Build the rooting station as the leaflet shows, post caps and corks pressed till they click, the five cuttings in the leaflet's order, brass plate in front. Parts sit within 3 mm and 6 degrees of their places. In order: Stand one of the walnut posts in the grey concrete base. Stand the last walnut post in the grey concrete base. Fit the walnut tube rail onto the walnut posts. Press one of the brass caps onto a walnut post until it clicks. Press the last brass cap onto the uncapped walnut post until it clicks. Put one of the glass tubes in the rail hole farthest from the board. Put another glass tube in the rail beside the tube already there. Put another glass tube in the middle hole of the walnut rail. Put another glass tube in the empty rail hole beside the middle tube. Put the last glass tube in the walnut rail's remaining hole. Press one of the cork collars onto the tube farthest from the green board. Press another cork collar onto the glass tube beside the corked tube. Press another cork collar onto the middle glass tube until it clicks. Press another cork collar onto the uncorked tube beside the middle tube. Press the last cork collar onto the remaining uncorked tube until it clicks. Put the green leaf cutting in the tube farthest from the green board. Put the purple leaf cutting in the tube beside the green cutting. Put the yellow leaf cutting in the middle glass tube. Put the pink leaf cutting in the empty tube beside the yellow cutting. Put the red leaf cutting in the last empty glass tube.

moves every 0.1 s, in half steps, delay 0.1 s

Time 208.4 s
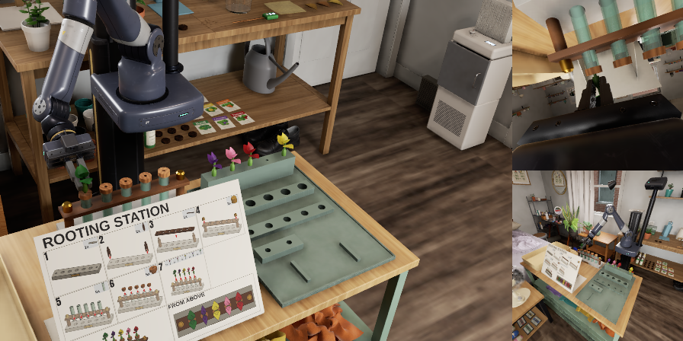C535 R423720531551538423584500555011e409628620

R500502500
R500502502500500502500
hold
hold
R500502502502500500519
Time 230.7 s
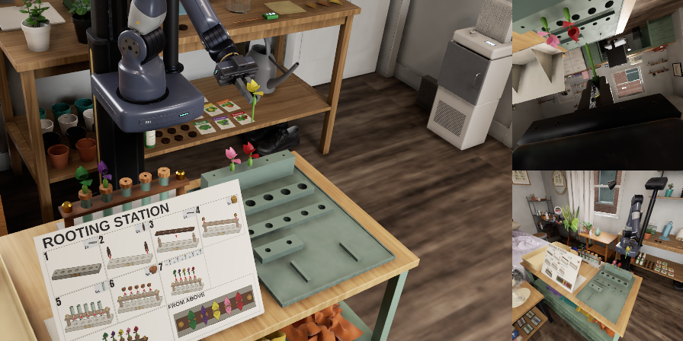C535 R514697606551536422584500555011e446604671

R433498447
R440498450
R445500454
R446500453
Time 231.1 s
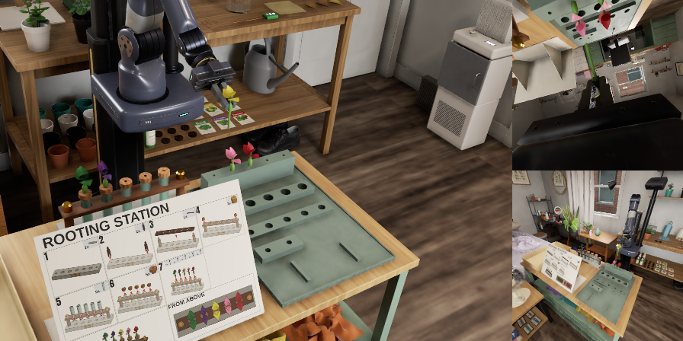C535 R500696595551537422584500555011e439603671

R447500455
R447498455
R446498453
R444498450
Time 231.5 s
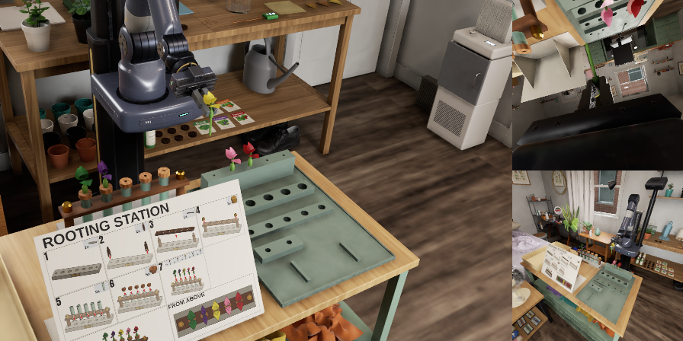C535 R488697585551537422584500555011e437603668

R440498448
R433500443
R428498438
R423498433
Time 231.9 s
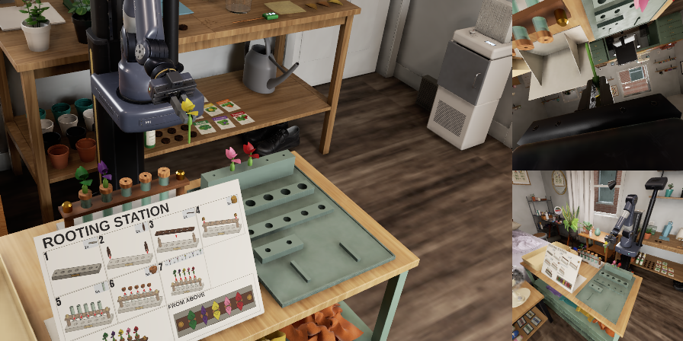C535 R476696574551537422584500555011e435604662

R419500431
R417504430
R421506431
R430508438
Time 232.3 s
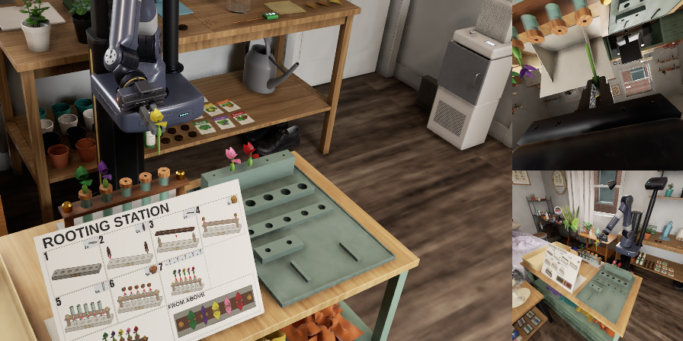C535 R459697559551537422583500555011e431606652

R437510447
R452514461
R468516473
R482522485
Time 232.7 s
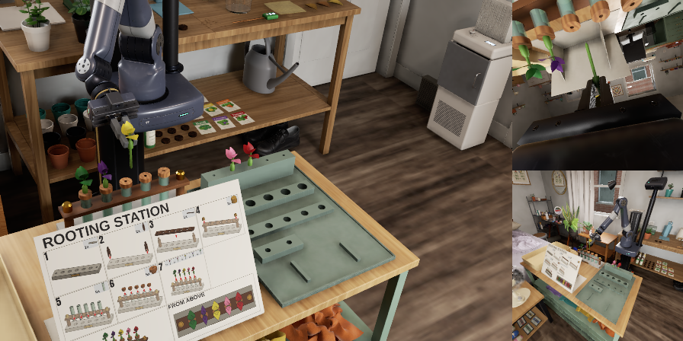C535 R446699547551537423583500555011e425610641

R493524495
R500514500
hold
R500500502
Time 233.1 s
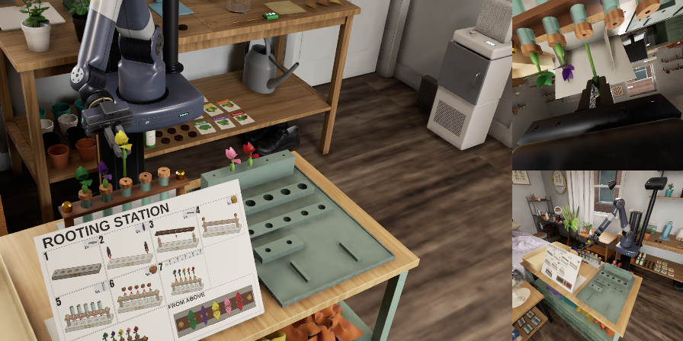C535 R443703545551537422584500555011e423613637

hold
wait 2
R502498502
hold
hold
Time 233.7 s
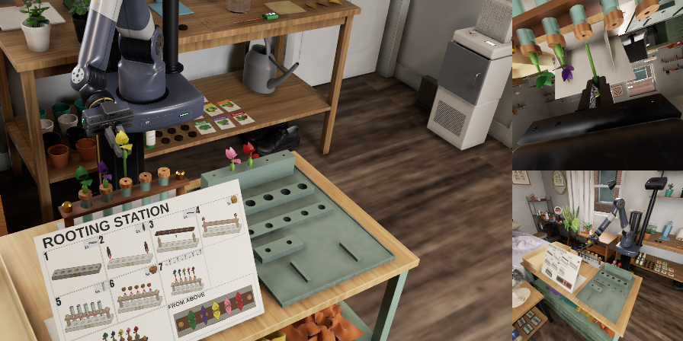C535 R444704545551537422584500555011e423613637

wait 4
R500506502
R498514502
R498518502
R500518502
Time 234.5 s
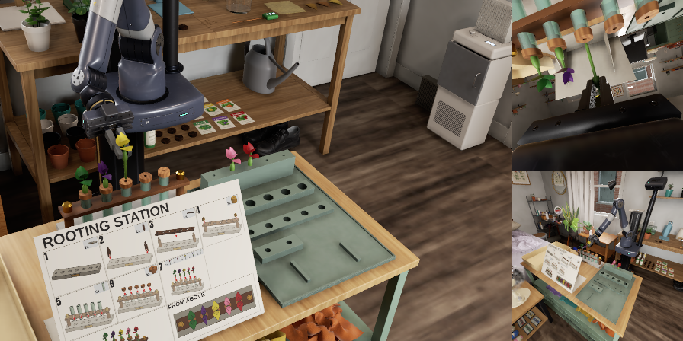C535 R444705545551537422584500555011e423613636

R500522502
R500526502
R500534502
R500540500
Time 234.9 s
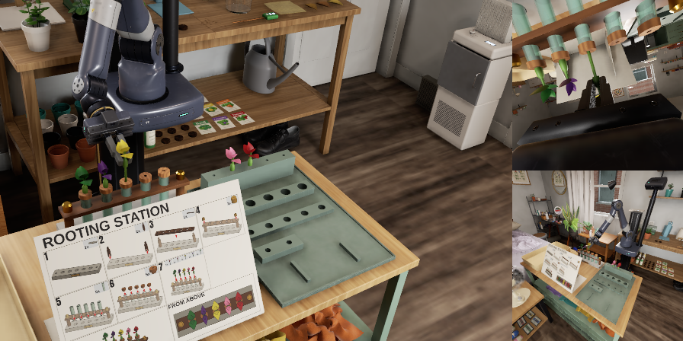C535 R444711545551537422584500555011e422616632

R500542500
R500538502
R500530502
R500520502
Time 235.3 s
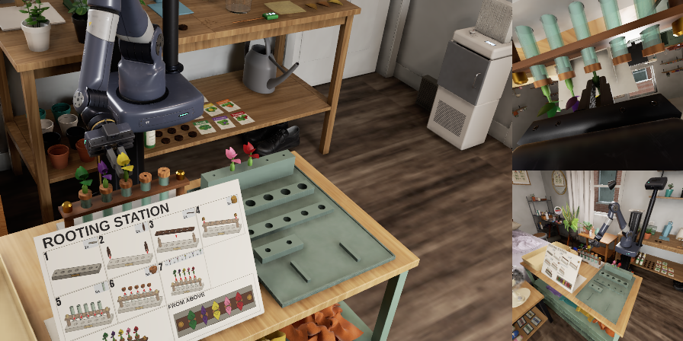C535 R444719545551537422584500555011e421621625

R500510502
hold
R498504500500500500500
hold
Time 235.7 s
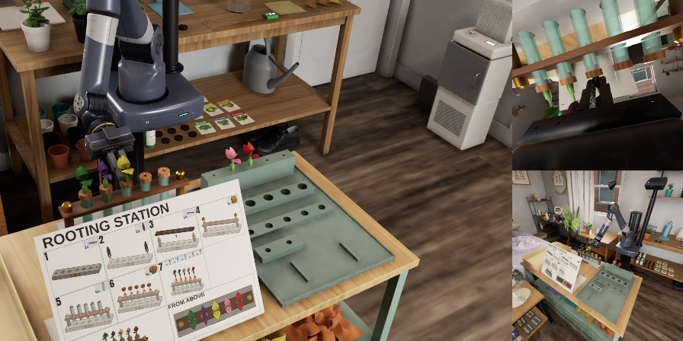C535 R444721545551536422584500555011e420622622

R500504502
R500500500500500500500
hold
hold
hold
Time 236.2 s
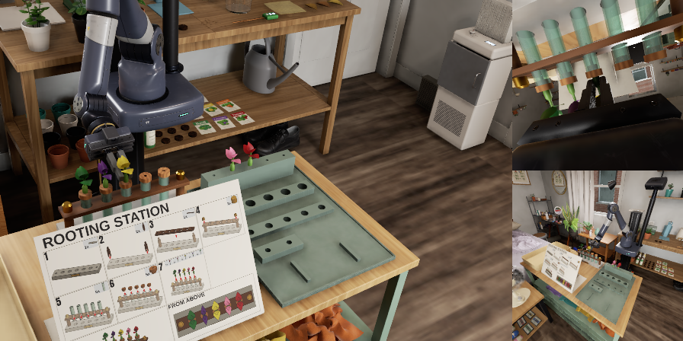C535 R444721545551536422584500555011e420623622

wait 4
R500500500500500500519
hold
R500498500
hold
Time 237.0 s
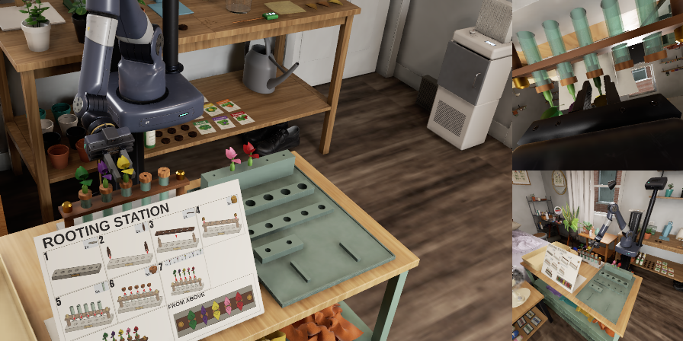C535 R444721545551536422584500555030e420623622

hold
R496496511
R487492524502500502500
R474482542
R461472561
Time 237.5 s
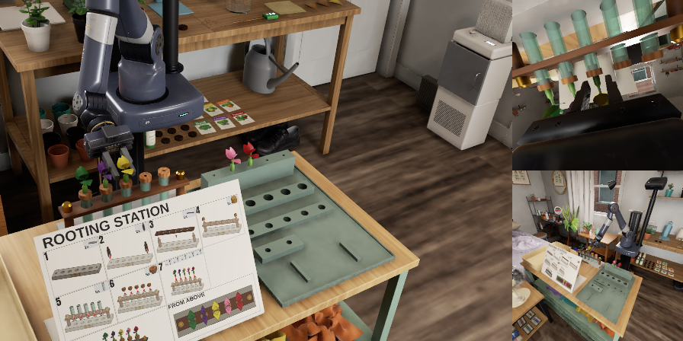C535 R442720547551536422584500555030e419622624

R459466575
R462462585
R480464584
R500468579
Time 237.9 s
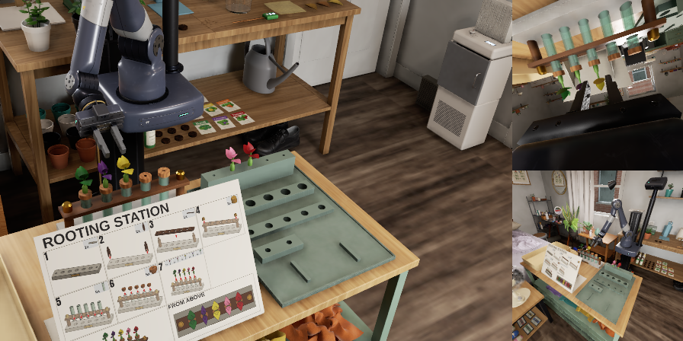C535 R434713563551537422584500555030e415614637

R522476567
R545484558
R570490548
R587498542
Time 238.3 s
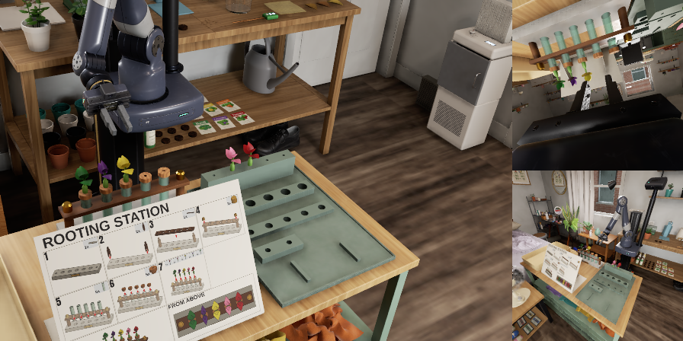C535 R438708578551537422584500555030e419608650

R595506538
R588514535
R582518532
R577522531
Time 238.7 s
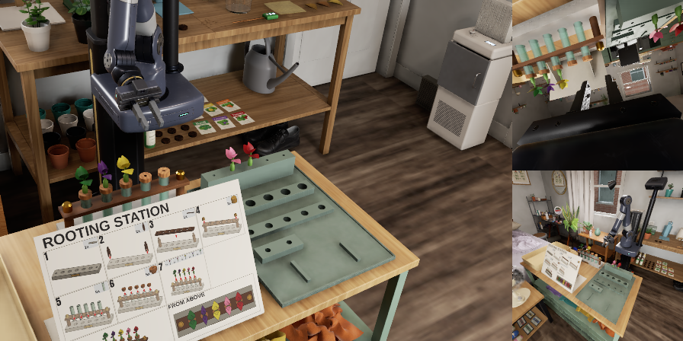C535 R457709586551537422584500555030e429606652

R571526530
R571532530
R573538529
R577542531
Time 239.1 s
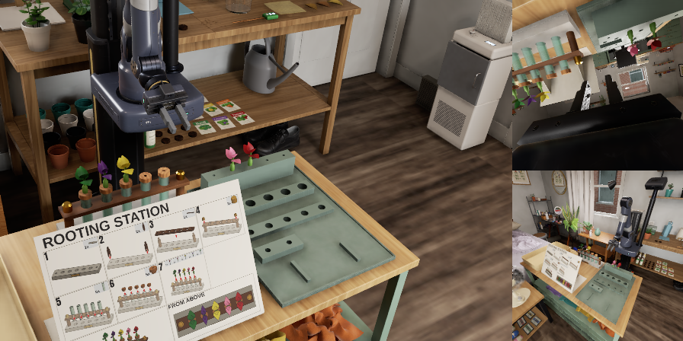C535 R473715593551537422584500555030e441610644

R581546524
R583548514500500500500
R573542499
R556534485
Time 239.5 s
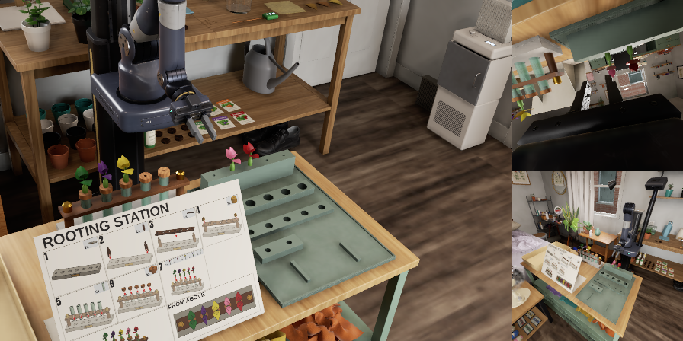C535 R490725598551537422584500555030e465620637

R537526476
R523516476
R512508484
R503502493
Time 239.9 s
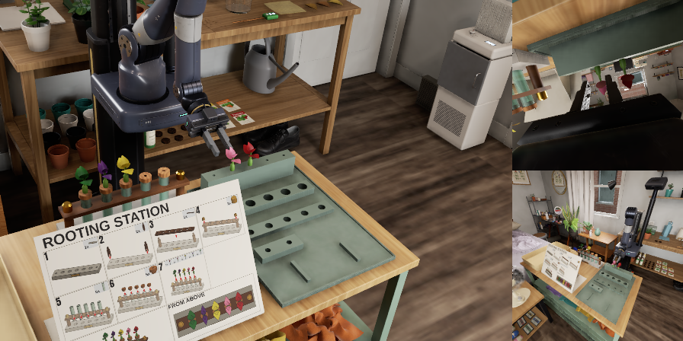C535 R500731593551537422584500555030e474626635

hold
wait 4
R496498501
hold
hold
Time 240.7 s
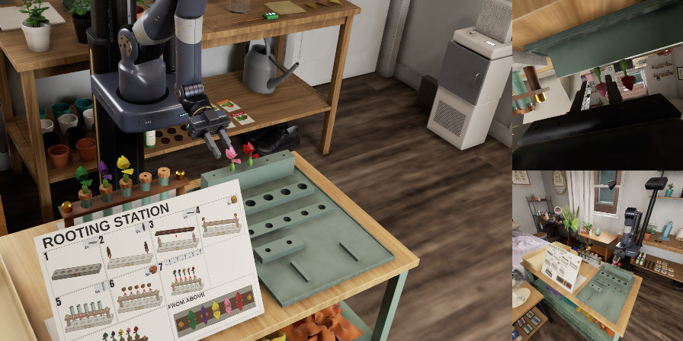C535 R500731592551537422584500555030e474626634

R500500498
R507506491
R513512482502502500500
R518514475
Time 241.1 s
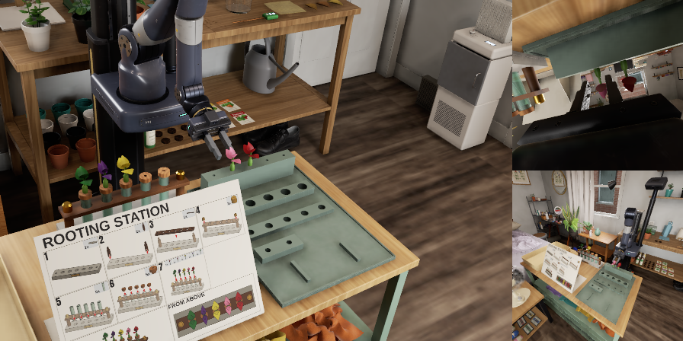C535 R501732591551537422584500555030e474626634

R518514473
R515512476
R511508480
R504504489
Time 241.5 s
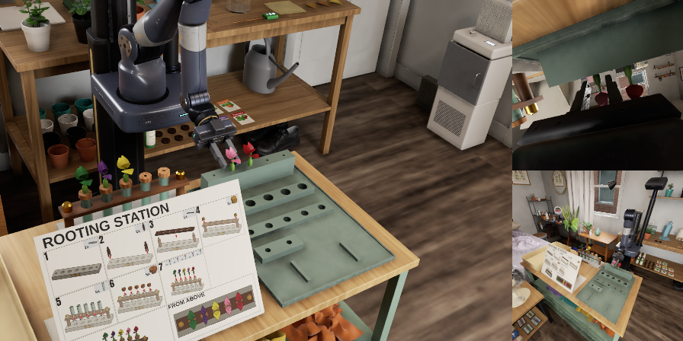C535 R505735586550537422584500554030e476629631

hold
hold
hold
R500498500500500500470
hold
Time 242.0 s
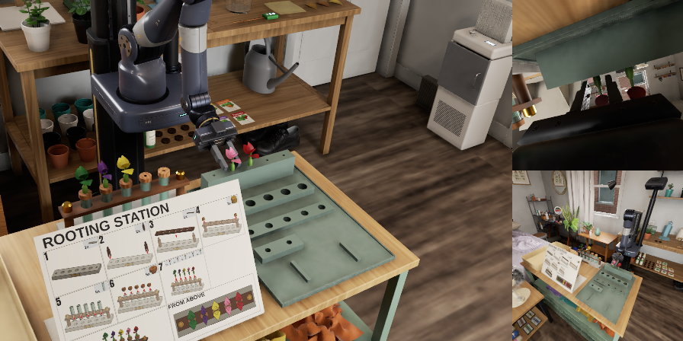C535 R506735585550537422584500554030e476630631

hold
hold
hold
hold
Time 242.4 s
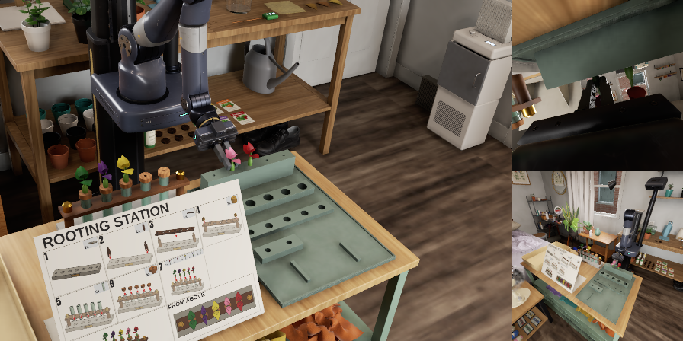C535 R506735585550537422584500554011e476629631

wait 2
R498484502
R498464502
R498440500
R498422500
R496406501
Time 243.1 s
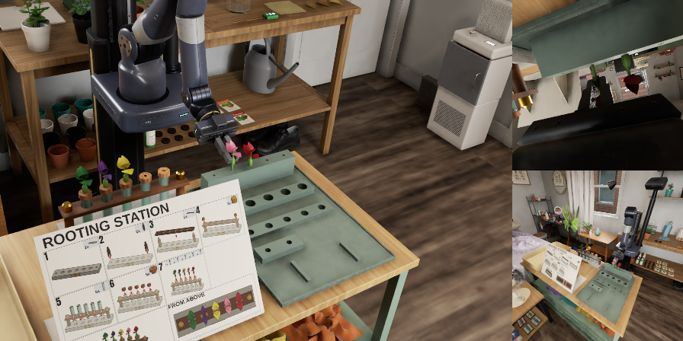C535 R506728585550537422584500554011e471623636

R494398499
R482404499
R469416497
R455436495
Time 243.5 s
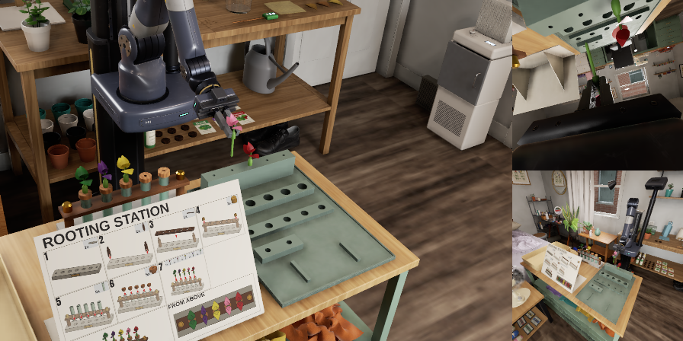C535 R504708585550537422584500554011e453608654

R442454492
R436472491
R432486490
R431494486
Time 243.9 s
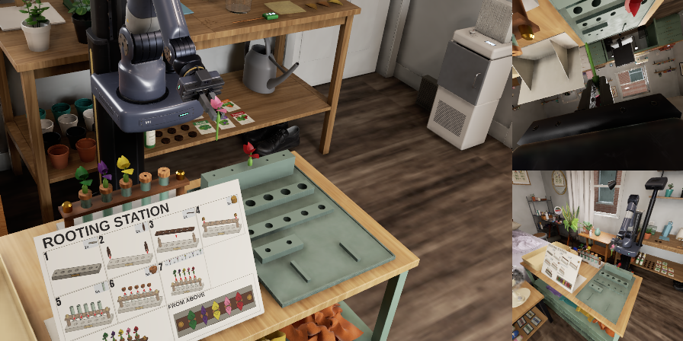C535 R493697583550538422584500554011e440604665

R433498484
R434498478500500500500
R435498469
R432498454
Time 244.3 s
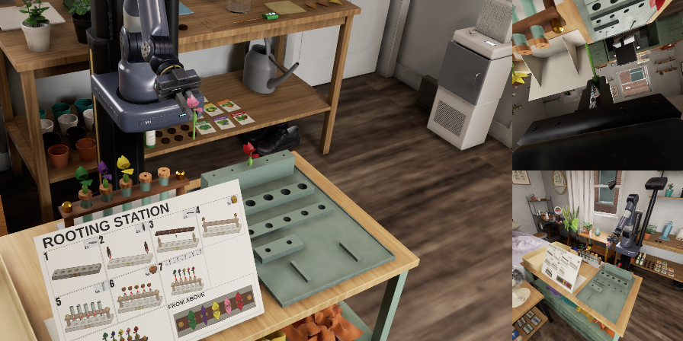C535 R478697580550538422584500554011e435603667

R431498442
R435500429
R442500422498500500500
R450504425
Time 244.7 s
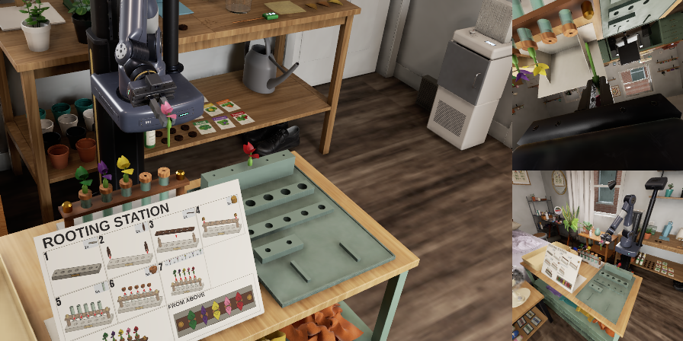C535 R464697568551538422584500555011e432604659

R458510436500500500500
R471518454
R479524467
R489526483
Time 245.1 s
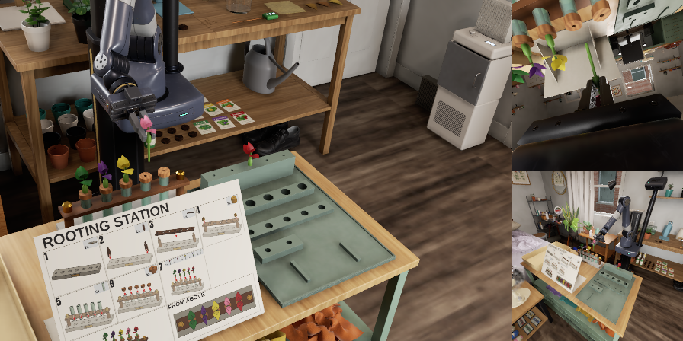C535 R455699554551538423583500555011e429608647

R495524497
R498516502
hold
hold
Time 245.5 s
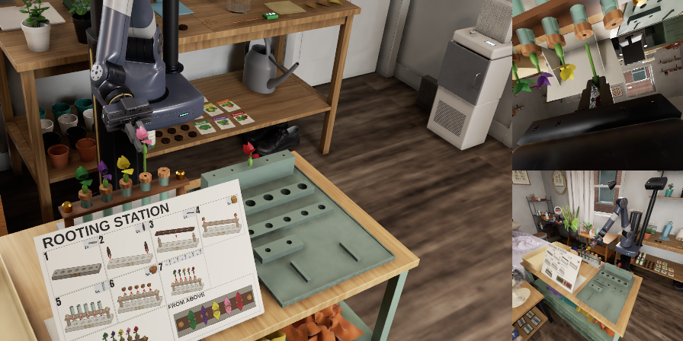C535 R454704551551538422584500555011e428611641

hold
hold
hold
R502500500
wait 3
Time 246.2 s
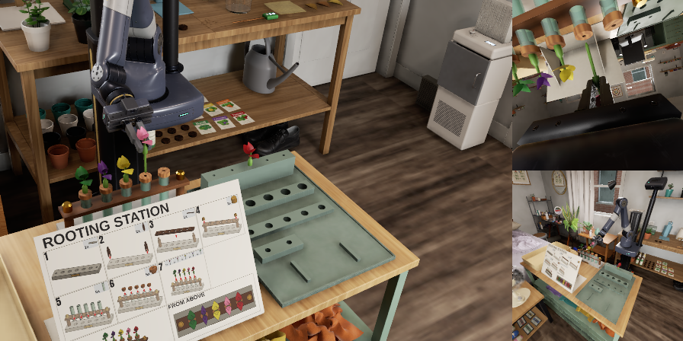C535 R454704551551538423584500555011e428611640

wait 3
R500506502
R499512504
R499516504
R498516502
R500522500502500502500
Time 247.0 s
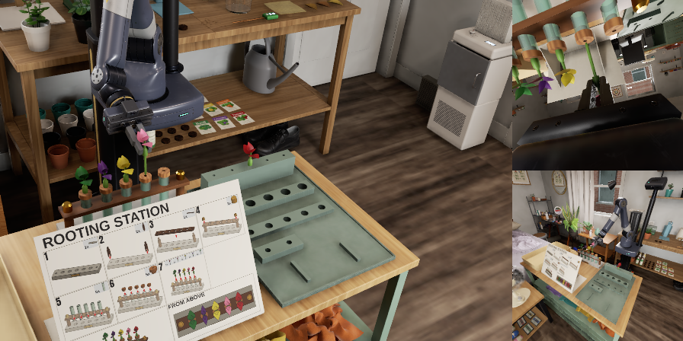C535 R454706552551537423584500555011e428612639

R500528500
R500534500500500500500
R500538502
R500540502
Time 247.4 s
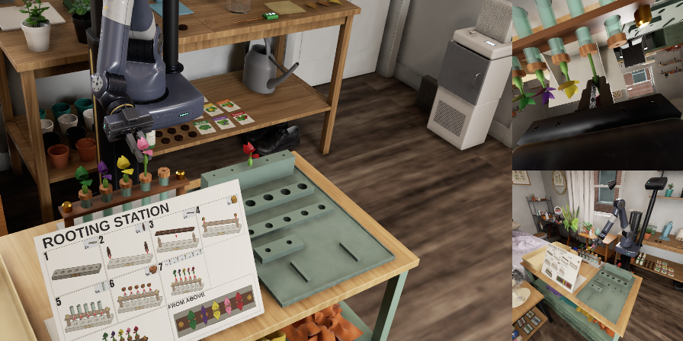C535 R454712552551538423584500555011e427614633

R500538502
R498528500
R498518500
R500510502
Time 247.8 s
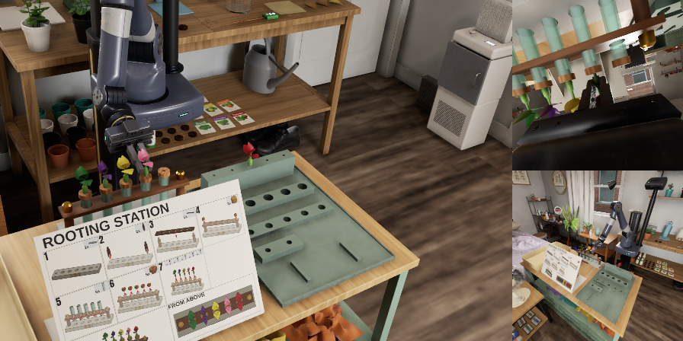C535 R454720552551538423584500555011e427619626

R500504502
hold
hold
R500500500500500500500
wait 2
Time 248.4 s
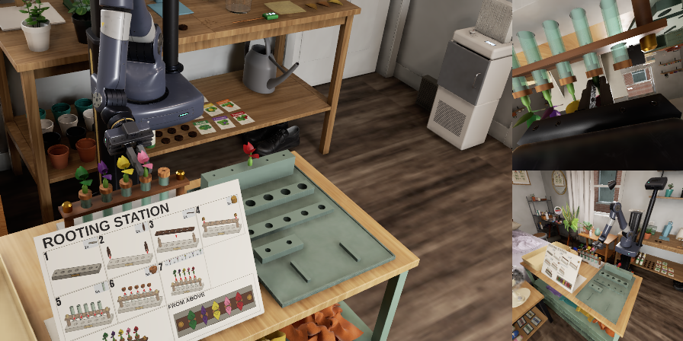C535 R454721552551537422584500555011e427620625

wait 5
R500500500500500500519
hold
hold
hold
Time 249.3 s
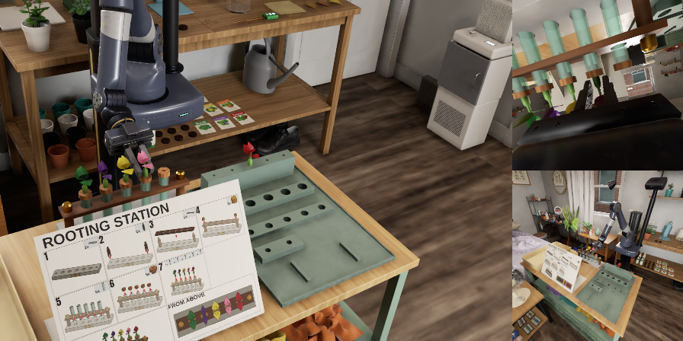C535 R454721552551537423584500555025e427620625

hold
hold
R497496505
R491494518
R481488533502500502500
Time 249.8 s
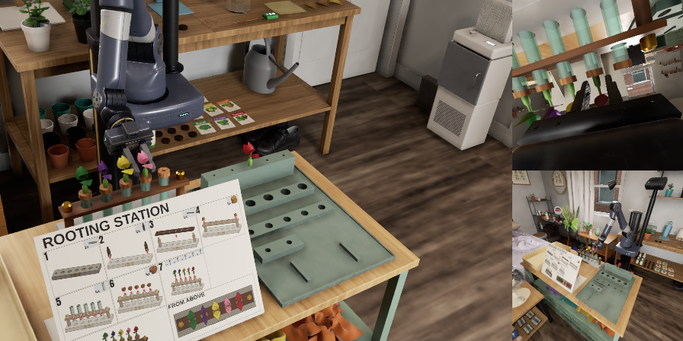C535 R454720552551537422584500555030e427620625

R467476551
R458464569500500500500
R460456583
R473452587
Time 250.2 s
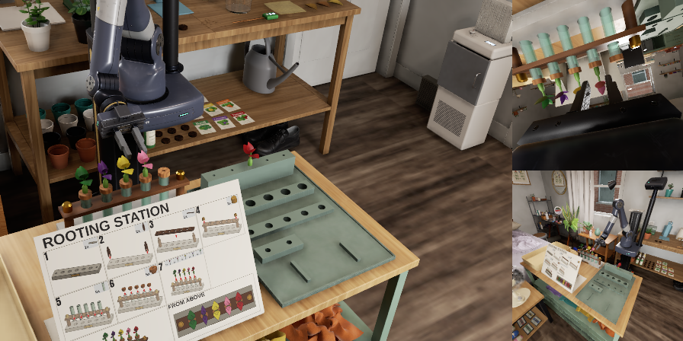C535 R446715565551538423584500555030e423614634

R492454582
R516458577
R542462564
R565466555
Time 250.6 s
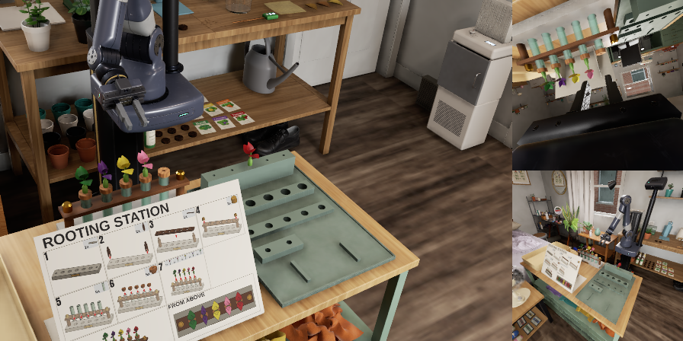C535 R447705582550538423584500555030e424606654

R580474547500500498500
R585484540
R578496533
R567504528
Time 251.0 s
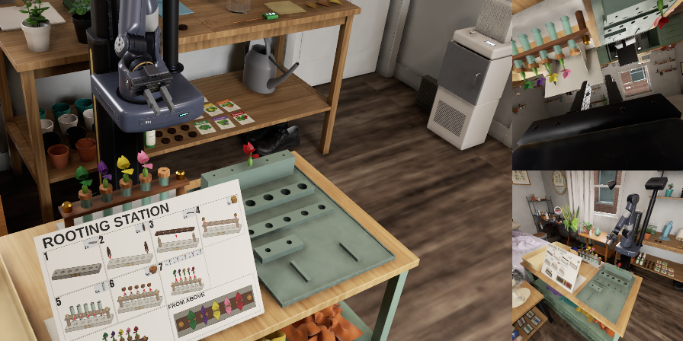C535 R463701592550538422584500554030e432603671

R558512526
R554516522
R554522522
R556528524
